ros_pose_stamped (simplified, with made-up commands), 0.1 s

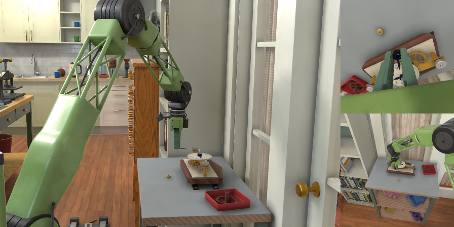R 814 174 113, 0 0 -100, 80 59 1, 16. Base. Camera -353 -889 526, 72 68 -16, 69 -72 1
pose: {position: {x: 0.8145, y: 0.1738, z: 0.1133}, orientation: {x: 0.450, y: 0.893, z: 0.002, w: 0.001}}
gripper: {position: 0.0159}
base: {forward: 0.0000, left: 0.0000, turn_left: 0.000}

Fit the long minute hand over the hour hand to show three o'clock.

pose: {position: {x: 0.8362, y: 0.1380, z: 0.1393}, orientation: {x: 0.399, y: 0.917, z: 0.002, w: 0.001}}
gripper: {position: 0.0087}
base: {forward: 0.0000, left: 0.0001, turn_left: 0.000}
